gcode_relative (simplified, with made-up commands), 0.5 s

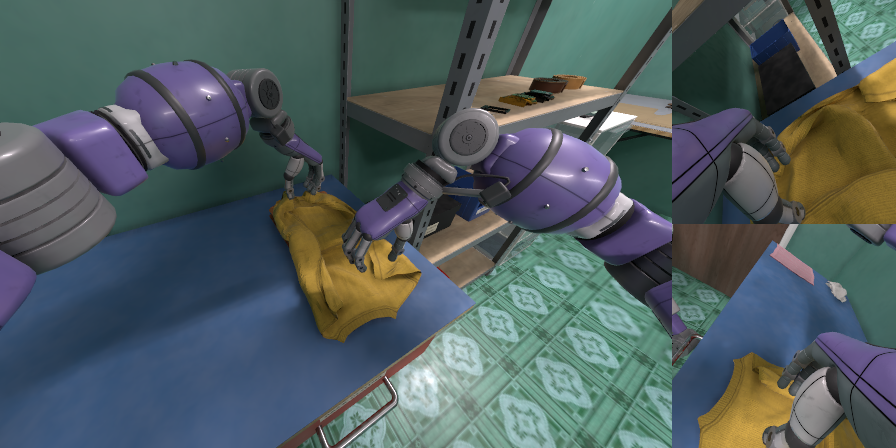R 430 -155 885, 0 0 -100, -5 100 0, 45, tips 15 17 124, 21 76 125, 4 77 126, -13 77 122. L 653 -55 902, -1 19 -98, -44 88 18, 43, tips 15 -18 125, 21 -76 125, 4 -76 126, -12 -77 122. Base. Head -14 41. Camera 200 -21 1192, 73 -19 -66, -25 -97 0

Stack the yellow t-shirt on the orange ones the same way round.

T1 G91 G1 X2.1 Y8.3 Z-1.2 A0.0 B0.1 C0.2 S44.4
T2 G91 G1 X-19.9 Y-10.4 Z0.5 A0.5 B1.4 C1.1 S44.4
